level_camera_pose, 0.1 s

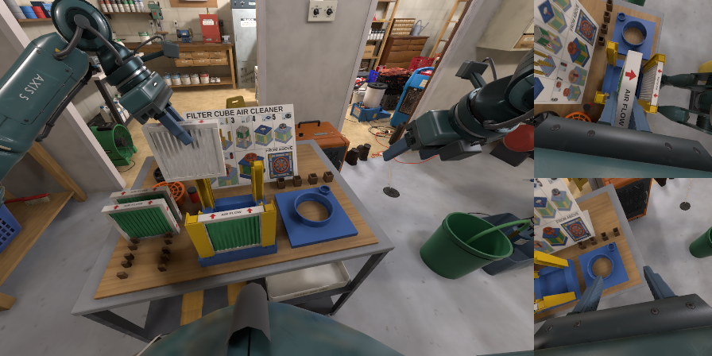R 292 221 327, -2 84 55, 100 -1 5, 70. L -177 204 375, 45 89 9, 19 0 -98, 20. Base. Head -4 41. Camera 549, 0 66 75, 100 0 0
R573555332498584555600499505070 L456551344545589509519500402020 B500500500 E500500

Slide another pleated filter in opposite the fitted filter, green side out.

L465550352545589510520501402018
